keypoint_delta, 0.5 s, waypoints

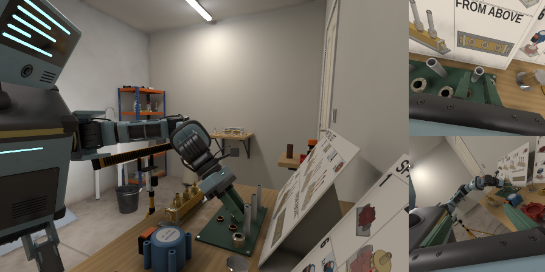R -421 48 241, 65 7 76, 68 39 -62, 110. L 96 259 490, 60 74 -32, -46 0 -89, 28. Camera 324, 0 13 99, 100 0 0

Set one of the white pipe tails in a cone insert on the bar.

R500500500 L516519492500500501499500501
